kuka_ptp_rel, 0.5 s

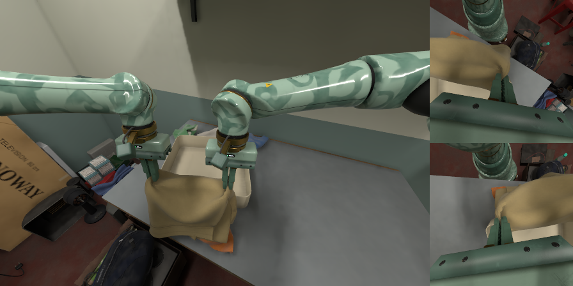R joints 119 18 -107 107 -88 90 -120, 377 -34 228, -18 2 -98, 12 99 0, 3. L joints 122 40 -110 113 147 -101 92, 396 170 235, -18 1 -98, 11 99 -1, 4. Torso joints 330. Base. Head 0 40. Camera 154 0 556, 77 0 -64, 0 -100 0

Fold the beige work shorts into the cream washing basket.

R: PTP_REL {A1 -2.16, A2 -1.33, A3 -2.60, A4 -3.27, A5 -3.06, A6 -2.17, A7 -1.27}
R: GRIP(1.4)
L: PTP_REL {A1 -4.57, A2 -1.13, A3 0.13, A4 -3.45, A5 -6.42, A6 2.72, A7 -2.78}
L: GRIP(0.4)
